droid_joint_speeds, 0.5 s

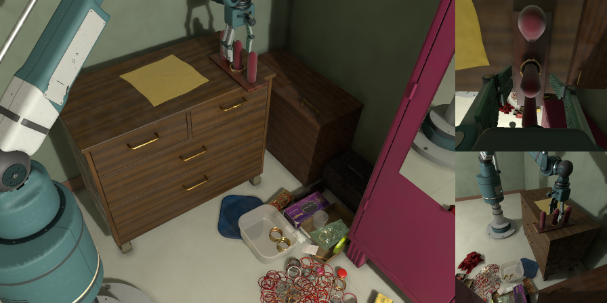R joints 21 56 119 0 90 -67, 1026 -390 884, 0 0 -100, 71 -71 0, 95. Torso joints 178. Camera -482 -645 1807, 69 14 -71, 20 -98 1

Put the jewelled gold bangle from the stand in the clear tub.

[0.00, 0.11, 0.12, 0.00, 0.00, 0.00, 0.42, 0.000]
